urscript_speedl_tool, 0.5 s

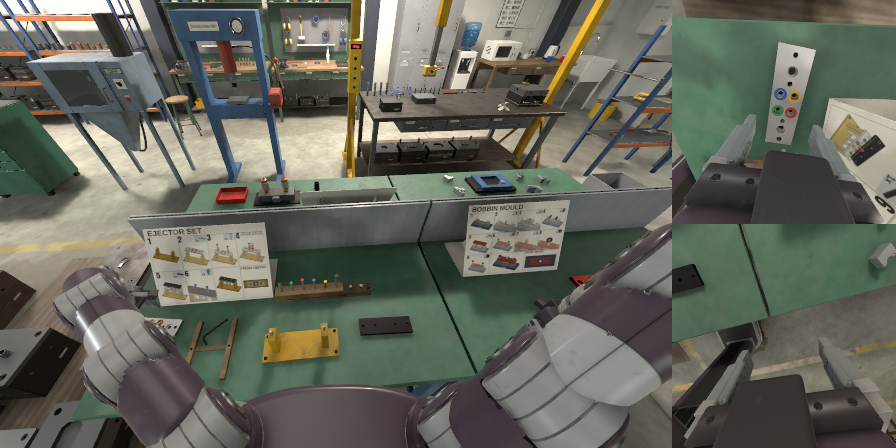R 494 599 224, 0 100 0, 100 0 2, 94. L -630 776 362, 1 100 1, 7 -1 100, 76. Base. Camera 858, 0 69 72, 100 0 0

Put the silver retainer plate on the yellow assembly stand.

speedl(in_tool([0.000, 0.001, 0.000, 0.00, 0.00, 0.00]), a=5) # right
rq_move(0) # right
speedl(in_tool([0.001, 0.000, 0.014, 0.00, 0.00, -0.02]), a=5) # left
rq_move(49) # left
set_base([0.000, 0.000, 0.000])
